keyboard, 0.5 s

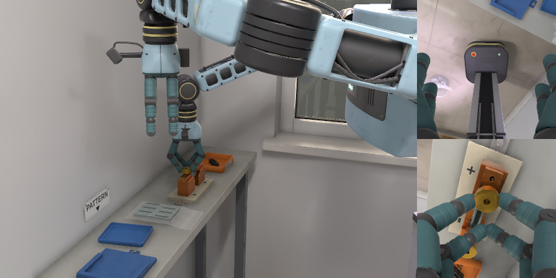R -58 533 1428, 1 100 0, -100 1 -1, 18, tips 18 -17 130, 19 18 130, -19 5 127, -19 -5 127. L -81 258 933, 0 100 0, -8 0 100, 112, tips 19 66 131, 19 -66 131, -19 -66 131, -19 66 131. Base. Camera 618, 0 30 95, 100 -1 0

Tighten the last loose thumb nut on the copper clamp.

R> d13 f1 s14 e63 x15
